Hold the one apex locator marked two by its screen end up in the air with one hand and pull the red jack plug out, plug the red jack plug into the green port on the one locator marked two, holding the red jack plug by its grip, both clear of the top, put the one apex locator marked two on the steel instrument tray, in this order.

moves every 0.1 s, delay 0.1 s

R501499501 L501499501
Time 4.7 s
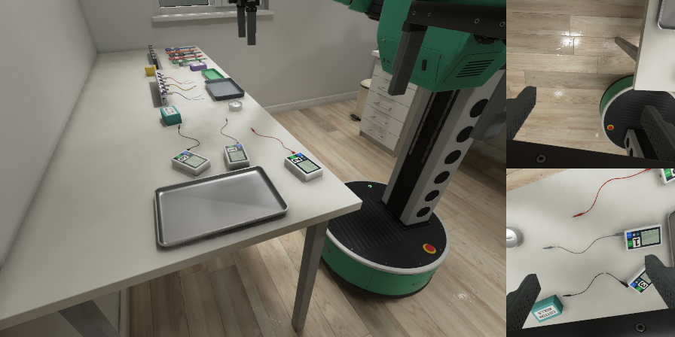C537 R498536444500600500524500403110e524491533 L552533319500600500477500597110e645471308

R501501501 L501501501
R501506501e499508499 L501505501e497506501
R501513502e500515499 L501512502e497513501
R500518502e500521499 L501518502e497519501
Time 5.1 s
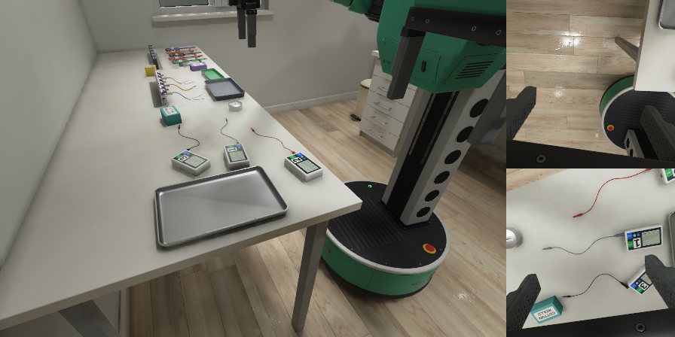C537 R498538444500600501524500403110e524493533 L552535319500600500477500597110e645472308

R500522501e499524499 L500522501e497521500
R501526501e499525499 L501525501e497522499
R501524501e499523499 L501523501e497521500
R501520501e500522499 L501520501e497520500
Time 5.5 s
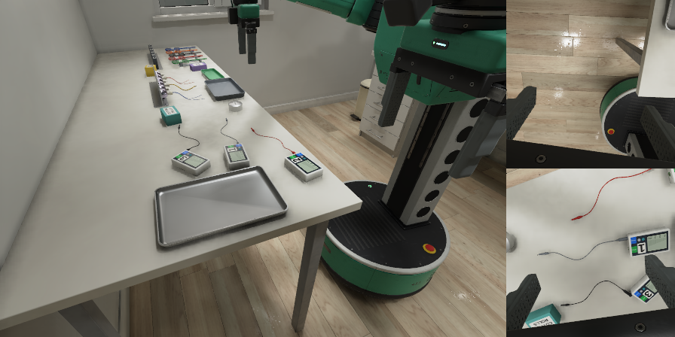C537 R498549444501600501524500403110e524502534 L552545319500600500477500597110e645481308

R501518501e500521499 L501518501e497519501
R501519501e500521499 L501518501e497520501
R501521501e500523499 L501520502e497521500
R501520501e499522499 L501520502e497520500
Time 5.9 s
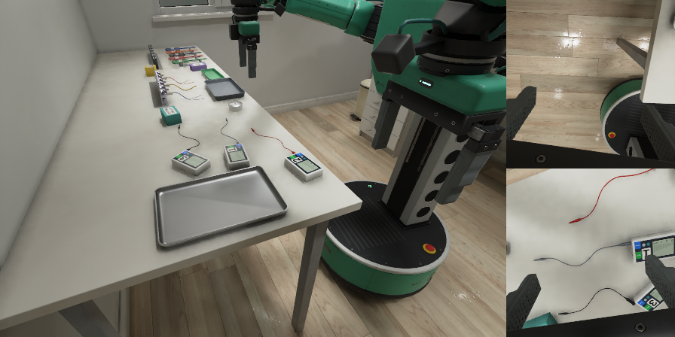C537 R498558444500600500524500403110e524511534 L552554319500600500477500597110e645490308

R501519501e500521499 L501519501e497519500
R501518502e500520499 L501518501e497519501
R501519502e500521499 L501518501e497520501
R500519501e500522498 L501518501e497520501
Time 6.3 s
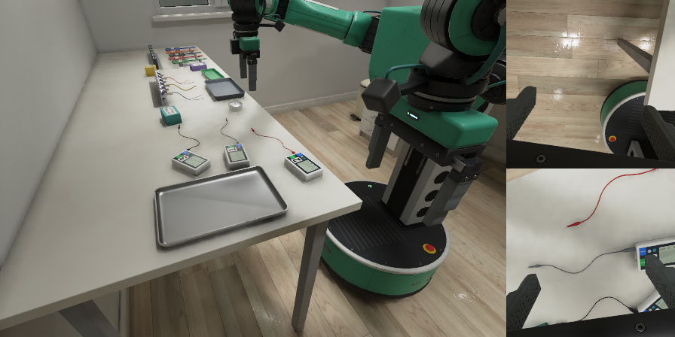C537 R498567444500600501524500403110e524520534 L552564319500600500477500597110e645499308

R500517501e500521498 L501517501e498520501
R501512501e500517498 L501512501e498516501
R501505501 Le497508501
hold
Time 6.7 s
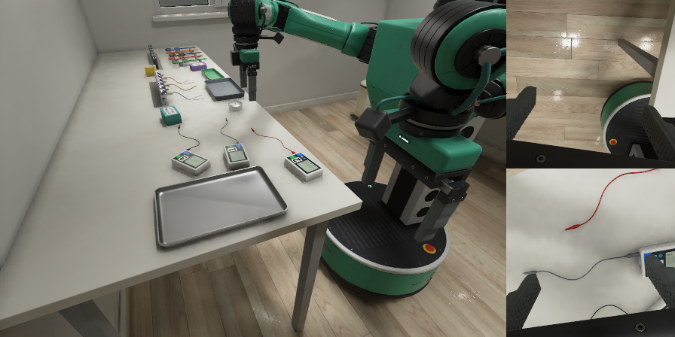C537 R498573444501600501524500403110e524529533 L552570319500600500477500597110e645508308

hold
hold
hold
R502498501499502499460 L499501508500504501476
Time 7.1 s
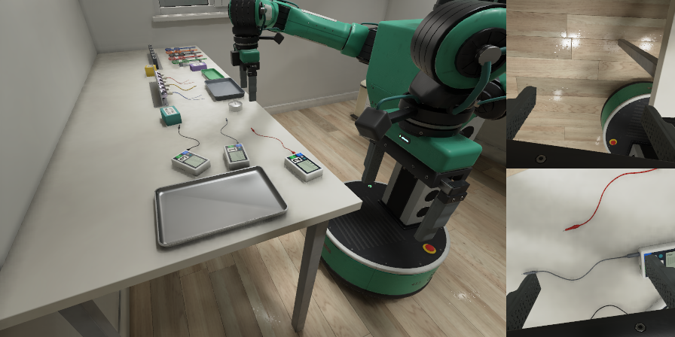C537 R498573444500600501524500403110e524529533 L552570319500600500477500597110e645508308

R504495500498504497500 L498502516500508502500
R506492500498507496500 L497502524501512503500
R507491500498508495500 L495503529501516503500
R508490499497509494500 L495504531502517503500
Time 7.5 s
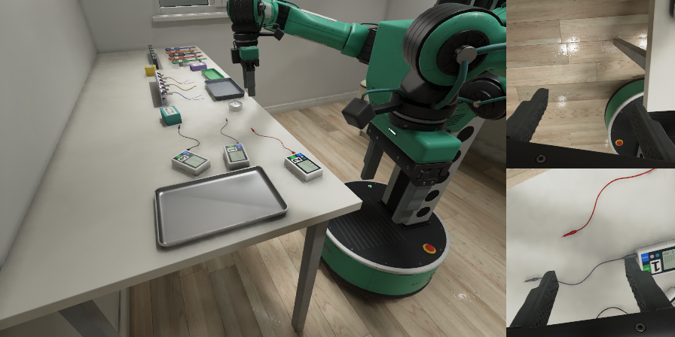C537 R500571444505600498516497401070e524529534 L551571326497600501491498600086e644508308

R508489499497510493500 L495504532502517504500
R508488499497511493500 L495504533502518504500
R509488498497511493500 L495505533501518504500
R508488498496511493500 L495506533501518504500
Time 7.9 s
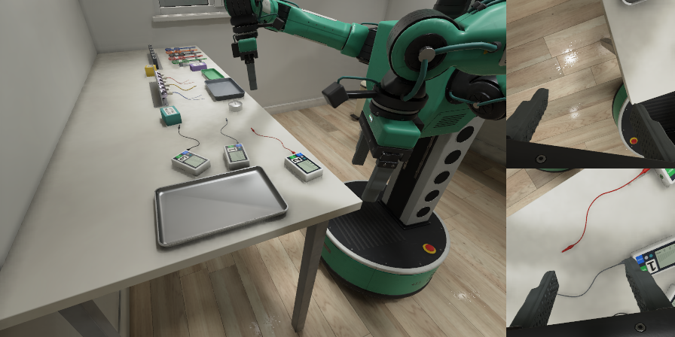C537 R503566443514599492500492400070e524529535 L548574340493600505518496598086e641508308

R508488498496511493500 L495505532502517504500
R508488499497510493500 L495506532502517503500
R509488499497510493500 L495507533502518503500
R508488499497511493500 L495507533502518504500
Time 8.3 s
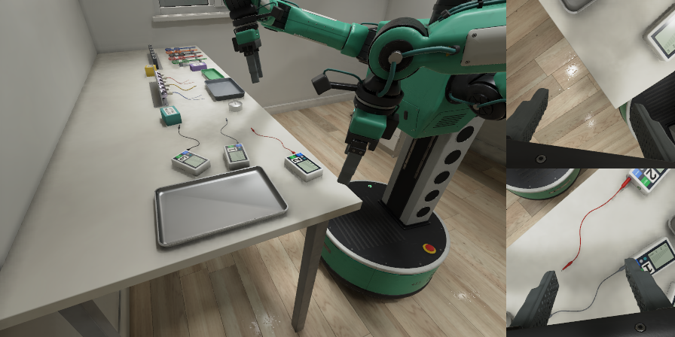C537 R506561441523596484483488402070e525529536 L546577354489599509543496590086e636507309

R508488499496511493500 L496508533502517504500
R508488498496511493500 L495509532502517504500
R508488498497510493500e502498506 L495510533502518504500
R508488498497510493500 L496512532502518504500
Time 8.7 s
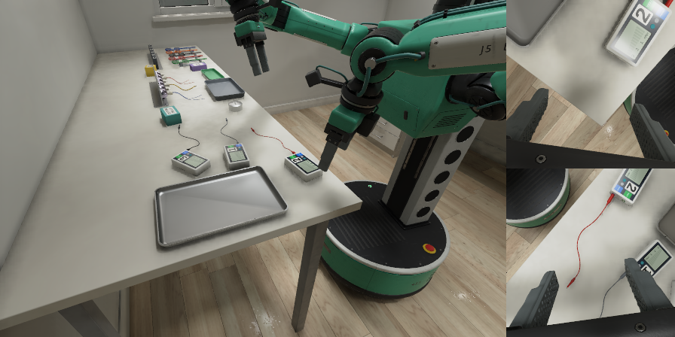C537 R509556440529592475466486407070e525529539 L544581368487598515566497575086e629506311

R508488498497510493500 L496514532501517504500
R507489499497509494500 L496517531501516503500
R505491499497507495500 L496519527502515503500
R504493499498506496500 L497520519502511503500
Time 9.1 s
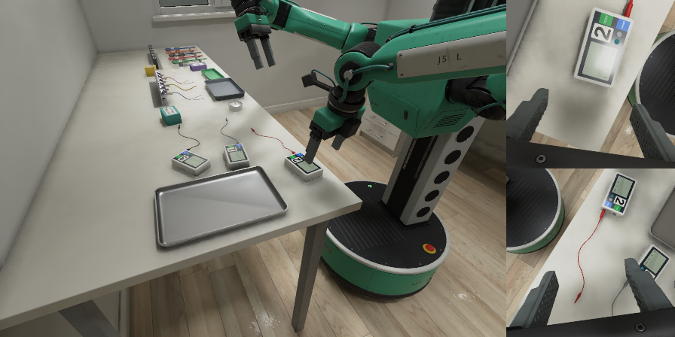C537 R512552439533588467452486414070e526528541 L542588381487597520583499556086e619506314

R503495499499505497500 L499518510501505502500e485509501
R503496500 L501511505500502501500e491507500
hold
L501499500500500500500
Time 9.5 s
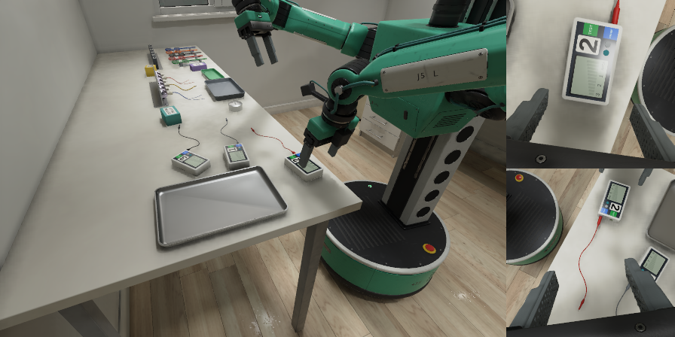C537 R513550439535586463446486417070e526528543 L541595386487597522587500549086e614509314

hold
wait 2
L501499501
L501498501
hold
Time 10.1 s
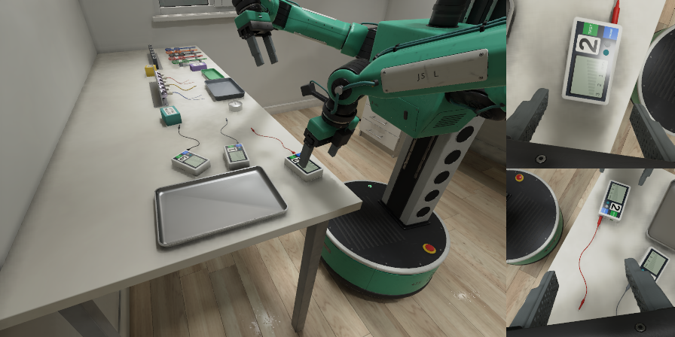C537 R513550439535586464447486417070e526528543 L541595385487597522587500549086e614509314

hold
hold
L497508502
L494518503
R501499501 L494525505
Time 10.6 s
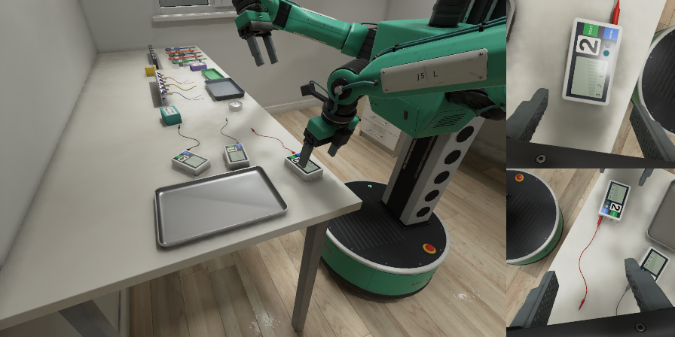C537 R513550439535586464447486417070e526528543 L541596386487597522587500549086e613509315

L496525506
L498520506
L499513504
L500506502
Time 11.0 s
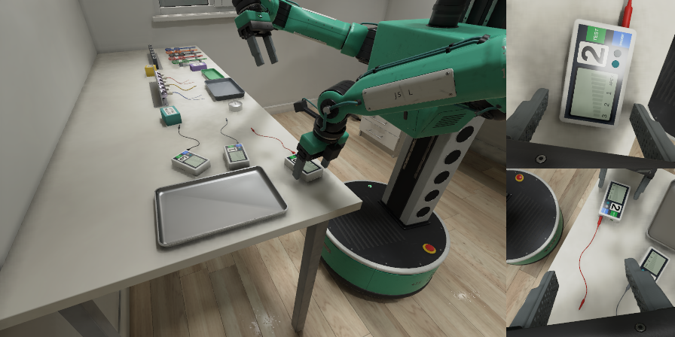C537 R513550439535586464447486417070e526528543 L539606388487597522587500549086e606512317

hold
hold
L501499501500500500460
L501499501500500500460
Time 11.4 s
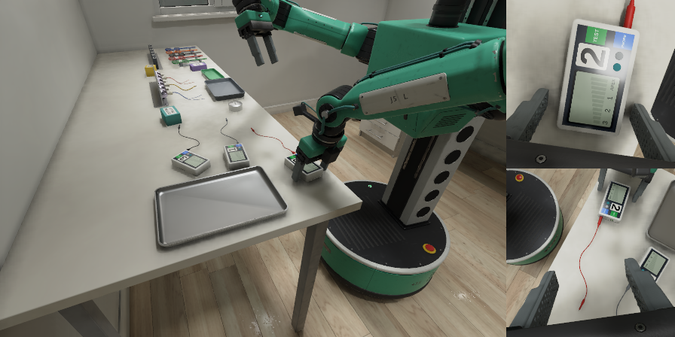C537 R513550439535586464447486417070e526528543 L538608388487597522587500549086e604512317

L501499500500500500460
L501499500500500500490
L501499500500500500490
L501499501500500500490
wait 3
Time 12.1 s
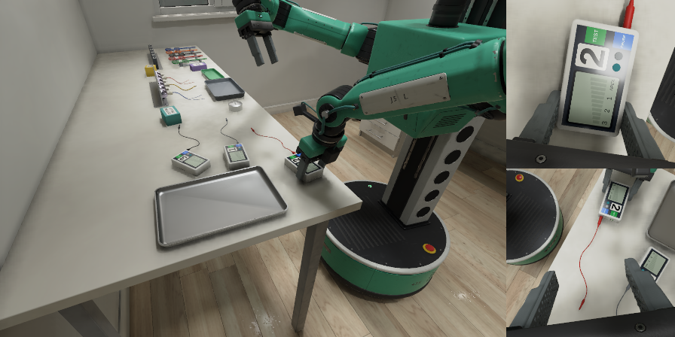C537 R513550439535586464447486417070e526528543 L539608388487597523587500549059e604512317

hold
R504498497499503498466 L500491500
R507497493497507496500 L500482500
R511496490496510494500 L500470501502500502500
R514495487496513492500 L500460502505500503500
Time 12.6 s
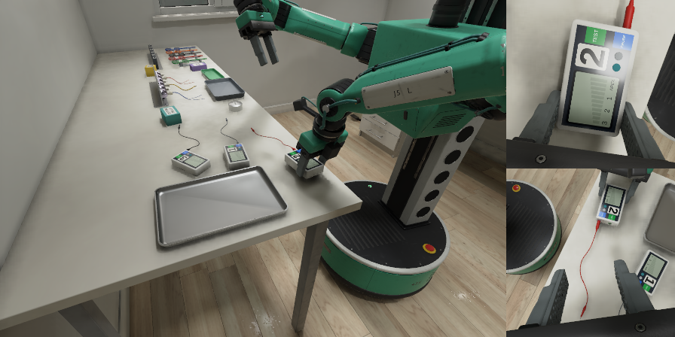C537 R515549436535584459440486421039e526529543 L538603388487597523587500549059e606511317

R515495483496514490500 L500454501509501505500
R515496481496514490500 L498452501513502507500
R516497480495515490500e500502503 L497457501515502508500
R517499479495515490500e500502502 L498465502515501509500
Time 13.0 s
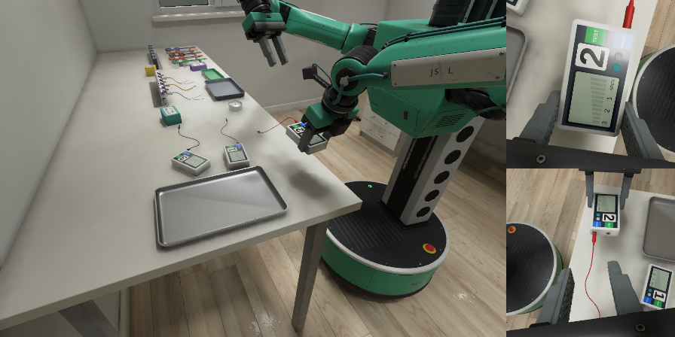C537 R521548429537576446424492436036e526530545 L538584389480591537588500547059e618512311

R517503477495514491500e499502499 L498472502515501509500
R517507476496512492500 L498478501513502507500
R515509479497508495500 L498483501510501506500
R511511484498504498500 L500489502508501504500
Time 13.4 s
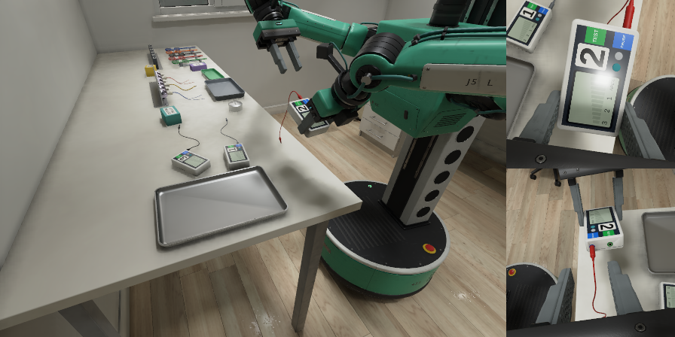C537 R528550418534568435412499453036e526530545 L536572389472578555589500546059e627520305

R506506492499502499500 L501494502
L500497501501500501500
R501499501
hold
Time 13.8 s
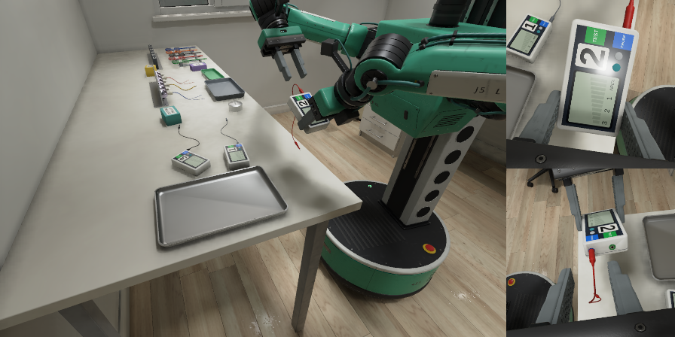C537 R529553415533567433411500455036e525531543 L536570389470574560589500545059e630523303

hold
hold
L501499502
hold
